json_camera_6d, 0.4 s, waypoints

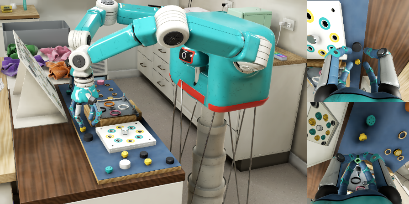R -275 -33 1559, -2 92 39, 100 1 3, 14, tips 0 -14 123, 14 0 123, 0 13 122, -13 0 123. L -220 60 1315, -2 92 40, -37 36 -85, 41, tips 0 28 123, 27 0 123, 0 -27 123, -27 0 123. Base. Camera 656, 3 -92 -39
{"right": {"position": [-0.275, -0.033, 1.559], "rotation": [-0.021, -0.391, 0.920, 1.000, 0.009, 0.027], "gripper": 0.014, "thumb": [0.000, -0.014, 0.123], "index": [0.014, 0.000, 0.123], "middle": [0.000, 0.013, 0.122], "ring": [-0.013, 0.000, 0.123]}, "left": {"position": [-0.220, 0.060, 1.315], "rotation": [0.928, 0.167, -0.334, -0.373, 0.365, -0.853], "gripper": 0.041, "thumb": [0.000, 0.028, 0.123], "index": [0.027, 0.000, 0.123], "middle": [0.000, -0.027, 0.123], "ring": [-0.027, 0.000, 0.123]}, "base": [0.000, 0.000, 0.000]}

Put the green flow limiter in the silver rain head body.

{"right": {"position": [-0.211, -0.051, 1.511], "rotation": [0.201, -0.380, 0.903, 0.979, 0.094, -0.179], "gripper": 0.000, "thumb": [0.000, -0.011, 0.122], "index": [0.010, 0.000, 0.121], "middle": [0.000, 0.010, 0.121], "ring": [-0.009, 0.000, 0.121]}, "left": {"position": [-0.219, 0.060, 1.315], "rotation": [0.928, 0.167, -0.334, -0.373, 0.364, -0.853], "gripper": 0.042, "thumb": [0.000, 0.028, 0.123], "index": [0.027, 0.000, 0.124], "middle": [0.000, -0.027, 0.124], "ring": [-0.027, 0.000, 0.124]}, "base": [0.000, 0.000, 0.000]}
